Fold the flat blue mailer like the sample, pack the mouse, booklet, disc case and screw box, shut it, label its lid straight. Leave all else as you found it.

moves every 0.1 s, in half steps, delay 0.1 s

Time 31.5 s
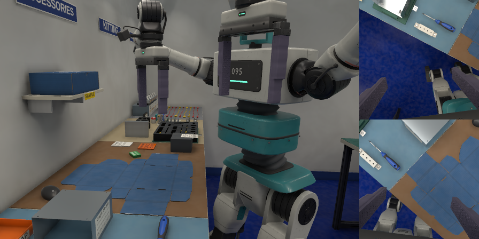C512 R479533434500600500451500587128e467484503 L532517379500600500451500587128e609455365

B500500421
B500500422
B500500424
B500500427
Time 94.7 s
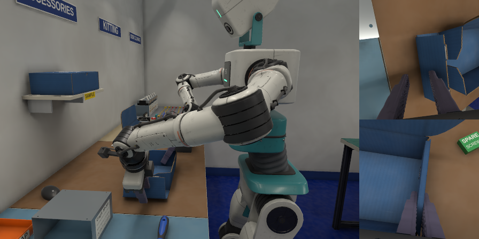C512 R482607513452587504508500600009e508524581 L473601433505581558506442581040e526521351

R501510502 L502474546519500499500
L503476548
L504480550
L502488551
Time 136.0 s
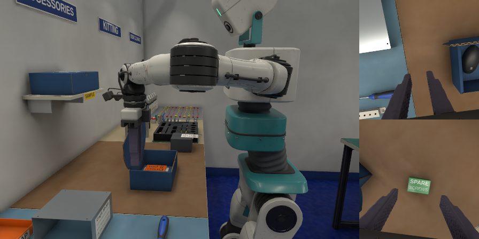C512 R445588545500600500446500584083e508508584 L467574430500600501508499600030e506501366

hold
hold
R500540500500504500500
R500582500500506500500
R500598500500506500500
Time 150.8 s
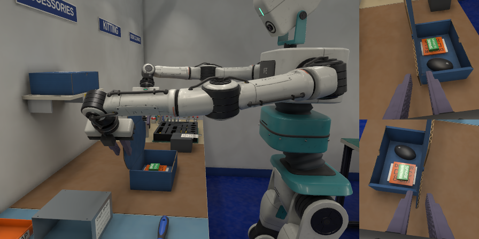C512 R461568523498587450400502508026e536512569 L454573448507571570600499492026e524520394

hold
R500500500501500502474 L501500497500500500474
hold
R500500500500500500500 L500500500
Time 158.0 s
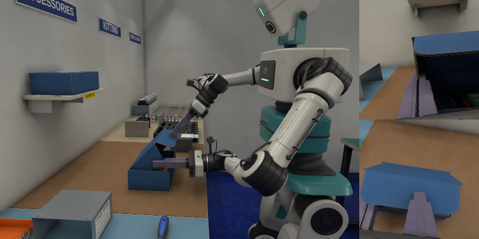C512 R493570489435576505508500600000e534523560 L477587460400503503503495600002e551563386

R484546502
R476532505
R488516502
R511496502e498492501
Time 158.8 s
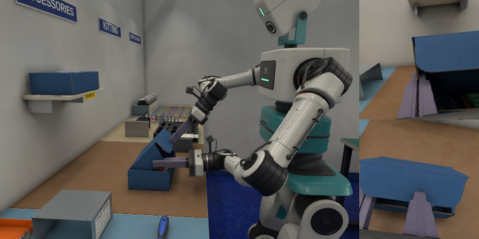C512 R492576489436576505508500600000e535526560 L477587460400504504503495600002e550562386

hold
L500502500499500498516
hold
hold
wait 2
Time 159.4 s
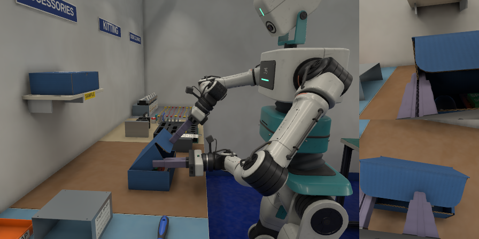C512 R492576489436577505508500600000e535526560 L477587460400504504504495600003e550562386

L498500501
L519498499
L556496500
L560490477
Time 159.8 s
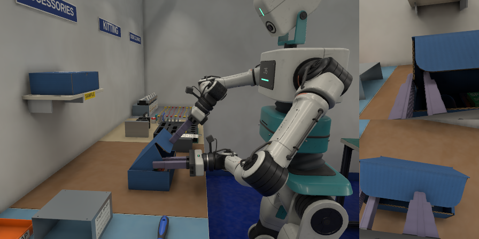C512 R492576489436577505508500600000e535526560 L478587460400505504503495600018e551563386

L529480436e520474439
R498502501 L483474425500500487482e513456427
L441470452497500465500e505458445
L420468481495502448500e491468476
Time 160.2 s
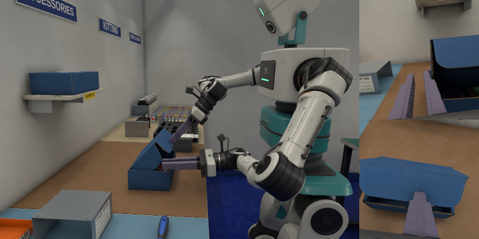C512 R492576489436577505508500600000e535526561 L484583450401509504503496600018e555559374

L413480501495502442500e472484511
L409494513497504441500e452494544
L415506536498504437500e424484576
L426512560495504431500e401462606
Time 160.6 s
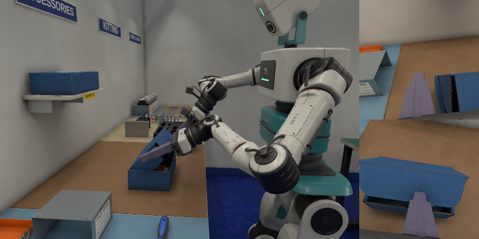C512 R492576489436576505508500600000e535526560 L463579449416554504503498600000e545553381

L456512583495506431500
L492510599496506433500
L511508592495504442500e438434626
L512506572496502456500e461440600
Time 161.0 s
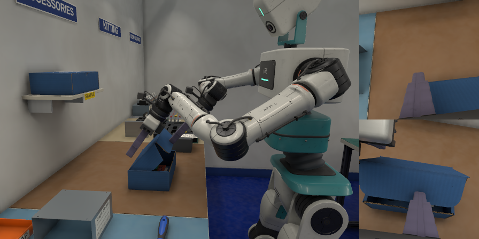C512 R492576489436577505508500600000e535526560 L455581466448585504506500600000e530544403

L506506555497500465500
L505506552498502467500
L505504543498502473500
L503502520500500487500
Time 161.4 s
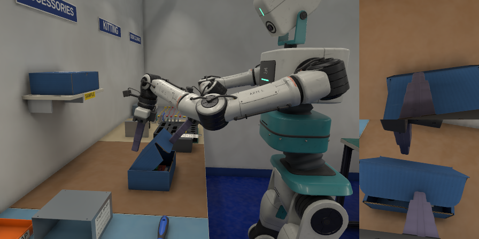C512 R492576489436577505508500600000e535526560 L457581480477597502508500600000e524531426

hold
hold
hold
hold
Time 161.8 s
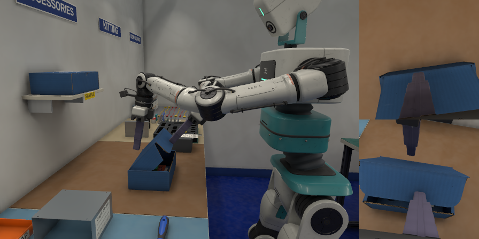C512 R492576489436577505508500600000e535526560 L458581483482598501508500600000e524528431

L510512498
R498504501 L521522499
R496518500 L519520499
R492534501 L511512500
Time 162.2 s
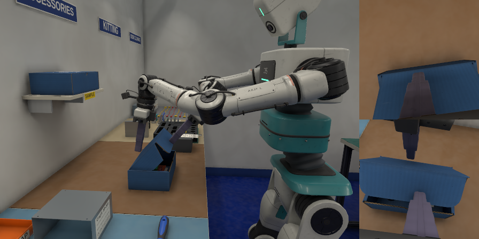C512 R492576489436576505508500600000e535526560 L460584483482598501508500600000e524531429

R489536500 L506510500
R487530500 L506512498
R490524502 L508512499
R494520502 L511516500
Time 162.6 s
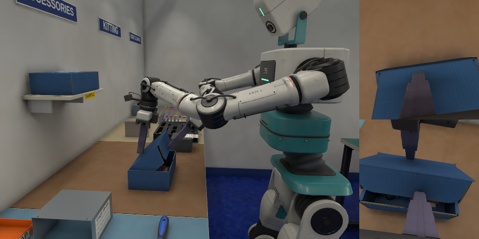C512 R491582489436577505508500600000e536530560 L462585483481598502508500600000e525533428

R500516500 L510518498
R504514499 L510518498
R506514500 L510520498
R506514500 L510520498
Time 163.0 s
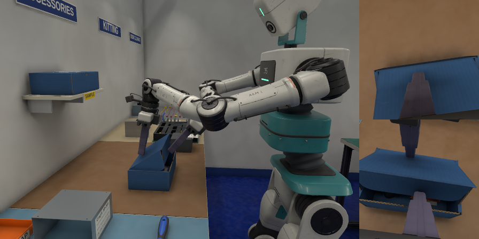C512 R491586489436577505508500600000e537532560 L463587483481598502508500600000e525535427

R506512500 L508518499
R506510500 L506518498
R503506501 L506516498
R498502501
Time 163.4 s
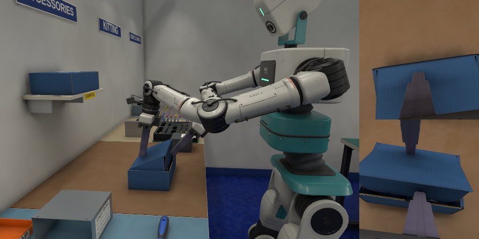C512 R494589489436577505508500600000e537534560 L464588483481598502508500600000e525536426

hold
hold
R515484499e497492497 L503518497
R530470501501498504530e494482500 L502524495
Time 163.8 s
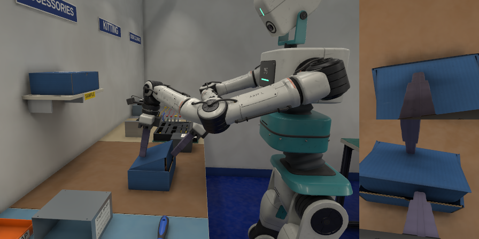C512 R494589489436577505508500600000e537533560 L464589483481598502508500600000e526536426

R526474524514482514500 L500524496
R512484549528464524500 L502520495
R506488562533456530500 L513502495
R509490563533454530500 L533486492
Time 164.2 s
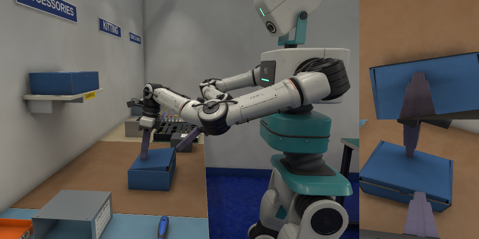C512 R499584494428570503494489599000e538529566 L465591483482598502509499600000e526537426

R513490563533454530500e536462578 L564482493
R514492565533456530500e544458582 L583492494
R515496567533456530500e567474592 L561514496
R515498567535458530500e598496606 L525530499
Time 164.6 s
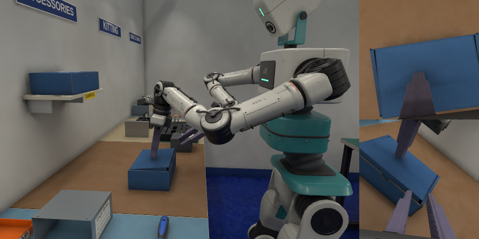C512 R502582508415551491467460586030e546521584 L477589481482598502508500600000e528543419

R520498569536468527500e607510592 L506524500
R527500571537478525500e605514569
R535502570539484524500e607516558 L502486499
R542504572541486523500e618512552 L498466494499500496524
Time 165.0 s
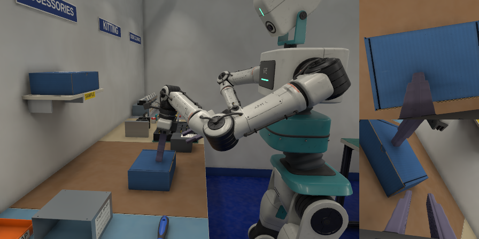C512 R507582524409538481459432561030e569521603 L480593481482598502508500600000e529546417

R545504575539488524500e621502542 L470456471500500489500
R546504577539488524500e619488532 L444464442499500481500
R544506577540490521500e607478522 L431468430498500477500
R543508580539496517500e580472513 L435470435499500479500
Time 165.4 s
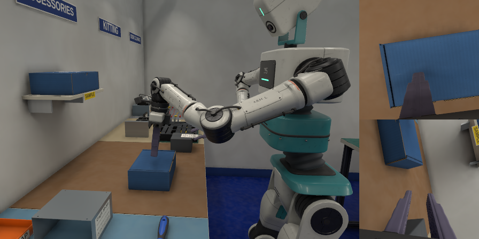C512 R517583540406528482467411532030e595522612 L474585474490599501508500600000e526539417

R538514584531508510500 L462480461500500487500
R532518586527522503500
R531524589525528499500 L497500499
R528528586523528498500 L499502498499500503500
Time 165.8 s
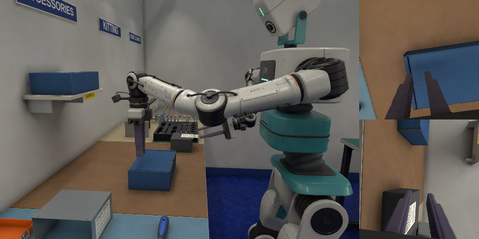C512 R527587561403525497475404508030e608517614 L465581465501600500508500600024e523529420

R518520553512518498500
R506506515
R501500502500502500500
hold
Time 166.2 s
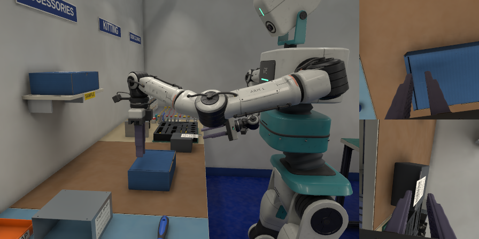C512 R531590570404526509474403503030e608517614 L465581465500600500508500600024e523530420

hold
R482510503501500502500
R463518505501500504500
R459518505
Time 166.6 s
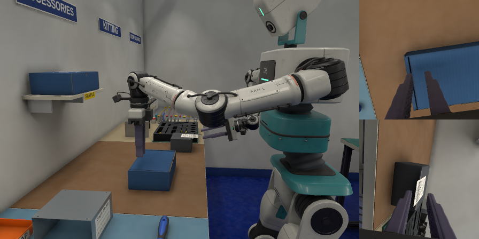C512 R528591571404525509475403502030e605520614 L465581465500600500508500600024e523530420

R463512505
R475506503
R485504501
hold
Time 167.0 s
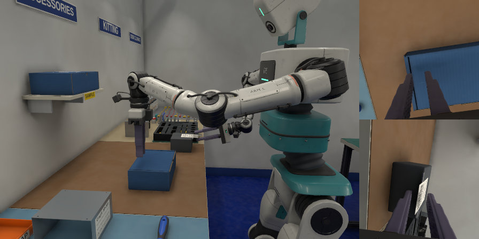C512 R521594572403524510476403502030e602522613 L465581465500600500508500600024e523530420

hold
R500500500500500500470
hold
hold
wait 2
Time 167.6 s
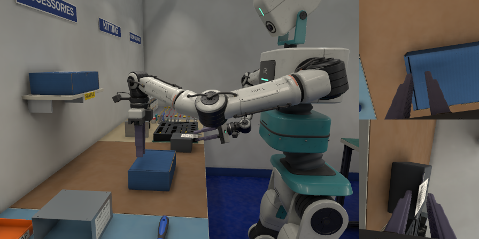C512 R521594572403524510476403502030e602522613 L465581465500600500508500600024e523530420

hold
hold
hold
R502508499
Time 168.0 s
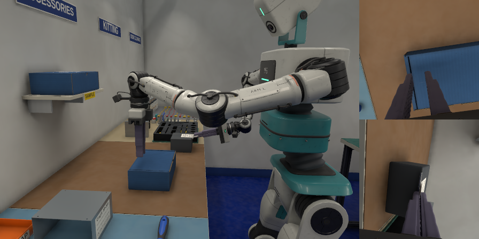C512 R520593572403523510477403502000e602522613 L465581465500600500508500600024e523530420

R502502499
R504492499
R520472497
R539456496500498500500
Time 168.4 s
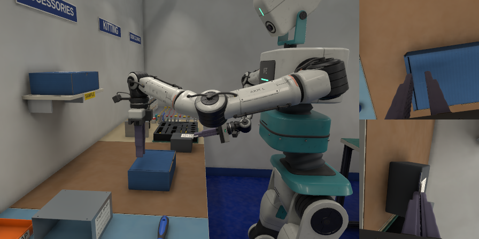C512 R520592572403524510476403502000e603521613 L465581465500600500508500600024e523530420

R546452498500490506500
R544458496500482511500
R526476496
R508492499
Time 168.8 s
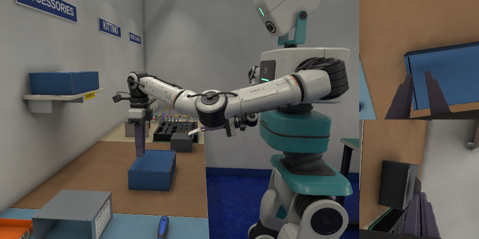C512 R530582571402520503480402500000e614512614 L465581465500600500508500600024e523530420

R500500500500498500500
hold
hold
R487488464500488506500
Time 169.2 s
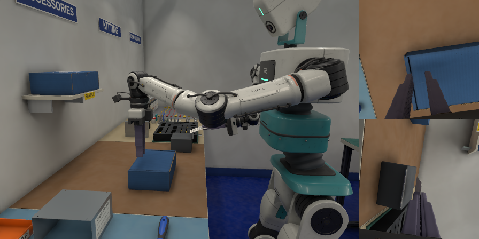C512 R531581570402520501480402500000e615510614 L465581465500600500508500600024e523530420

R471478428498474511500
R459478415498472511500
R454482411499476509500
R439486406500486504500
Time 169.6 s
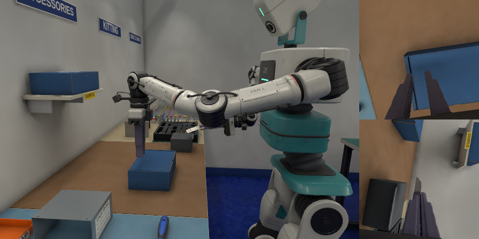C512 R525578558402513486487401498000e611514614 L465581465500600500508500600024e523530420

R427490402500498500500
R417494399500502496500
R414496398502504495500
R420498400502508495500e377572435
